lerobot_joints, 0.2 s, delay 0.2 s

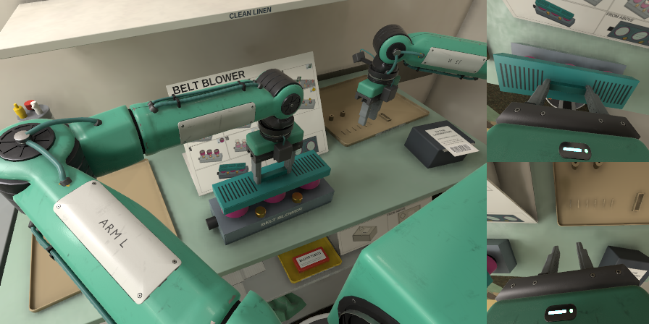R joints 81 67 -73 119 -88 100 49, 487 -338 121, -1 0 -100, 5 -100 0, 34. L joints 102 23 -95 115 99 -86 84, 454 18 130, 1 1 -100, -13 -99 -1, 69. Torso joints 549. Base. Camera 96 294 610, 62 -35 -70, -52 -85 -4
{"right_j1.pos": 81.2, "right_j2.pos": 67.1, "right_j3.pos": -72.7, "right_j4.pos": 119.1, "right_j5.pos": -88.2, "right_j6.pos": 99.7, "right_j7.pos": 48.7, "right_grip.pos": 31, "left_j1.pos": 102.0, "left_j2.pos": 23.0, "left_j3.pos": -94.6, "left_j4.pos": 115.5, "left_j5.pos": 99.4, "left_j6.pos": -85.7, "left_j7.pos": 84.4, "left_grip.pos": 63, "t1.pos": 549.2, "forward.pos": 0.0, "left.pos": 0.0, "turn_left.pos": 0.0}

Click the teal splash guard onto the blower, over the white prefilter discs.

{"right_j1.pos": 81.2, "right_j2.pos": 67.1, "right_j3.pos": -72.7, "right_j4.pos": 119.1, "right_j5.pos": -88.2, "right_j6.pos": 99.7, "right_j7.pos": 48.7, "right_grip.pos": 31, "left_j1.pos": 101.4, "left_j2.pos": 23.0, "left_j3.pos": -95.0, "left_j4.pos": 115.7, "left_j5.pos": 98.5, "left_j6.pos": -85.3, "left_j7.pos": 84.7, "left_grip.pos": 54, "t1.pos": 549.3, "forward.pos": 0.1, "left.pos": 0.0, "turn_left.pos": 0.0}
